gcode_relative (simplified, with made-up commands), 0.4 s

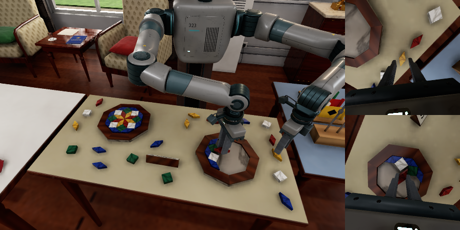R 628 58 62, 0 0 -100, -96 -27 0, 23. L 618 302 57, 0 -1 -100, -62 79 0, 41. Base. Camera 1112 -145 695, -73 0 -68, -1 100 1

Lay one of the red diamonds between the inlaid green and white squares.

T1 G91 G1 X-0.7 Y-2.9 Z-15.2 A0.0 B0.0 C0.0 S0.4
T2 G91 G1 X0.5 Y-1.4 Z-23.8 A0.3 B-0.3 C-0.5 S41.1
